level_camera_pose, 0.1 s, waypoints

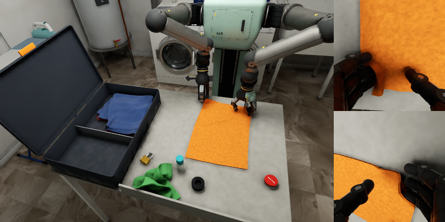R 120 802 893, -5 89 -46, 22 46 86, 47, tips 0 -33 145, 23 30 146, 0 31 146, -23 31 146. L 327 831 809, 1 100 0, -95 1 32, 49, tips 0 34 145, 23 -34 147, 0 -33 147, -23 -31 146. Base. Camera 853, -7 70 71, 99 10 0
R530701473495589454522546586047t500500500i500500500m500500500r500500500 L582708452501600500405501532049t500500500i500500500m500500500r500500500 B500500500

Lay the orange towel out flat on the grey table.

R530700474496589456522544587047t500499500m500501500r500501500 L582708452500600499405501532046t500499500i500498500m500503500
